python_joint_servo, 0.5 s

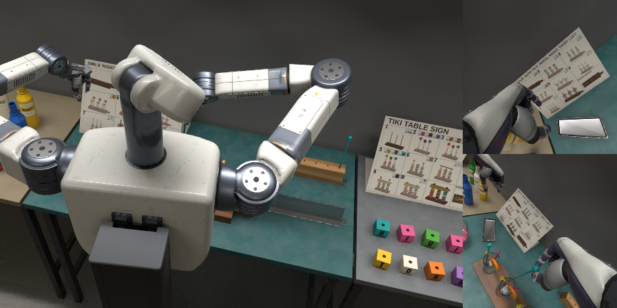R joints 110 33 -107 125 63 -63 87, 472 -17 383, -2 10 -99, 96 29 1, 3, tips 15 32 124, 16 56 126, 7 44 65, -10 42 58, -22 41 52. L joints 89 65 -96 93 75 -49 25, 622 361 314, 0 0 -100, -99 17 0, 27, tips 15 -18 124, 15 -76 126, 7 -44 74, -10 -40 66, -21 -39 59. Torso joints 871. Base. Camera -561 -174 1281, 71 1 -71, 8 -99 7
right.servo_j([1.917, 0.570, -1.860, 2.174, 1.091, -1.100, 1.521])
right.gripper.move(0.003)
right.move_thumb(0.015, 0.032, 0.124)
right.move_index(0.016, 0.056, 0.126)
right.move_middle(0.007, 0.044, 0.065)
right.move_ring(-0.010, 0.042, 0.058)
right.move_little(-0.022, 0.041, 0.052)
left.servo_j([1.550, 1.136, -1.669, 1.621, 1.304, -0.847, 0.430])
left.gripper.move(0.027)
left.move_thumb(0.015, -0.018, 0.124)
left.move_index(0.015, -0.076, 0.126)
left.move_middle(0.007, -0.044, 0.074)
left.move_ring(-0.010, -0.040, 0.066)
left.move_little(-0.021, -0.039, 0.059)
torso.move(0.871)
base.move(0.000, 0.000, 0.000)

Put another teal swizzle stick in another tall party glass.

right.servo_j([1.772, 0.528, -1.946, 2.157, 0.857, -1.071, 1.632])
right.gripper.move(0.000)
right.move_thumb(0.016, 0.040, 0.122)
right.move_index(0.017, 0.049, 0.123)
right.move_ring(-0.010, 0.041, 0.058)
right.move_little(-0.021, 0.041, 0.052)
left.servo_j([1.549, 1.136, -1.670, 1.621, 1.303, -0.846, 0.430])
left.move_thumb(0.015, -0.017, 0.124)
left.move_middle(0.007, -0.044, 0.073)
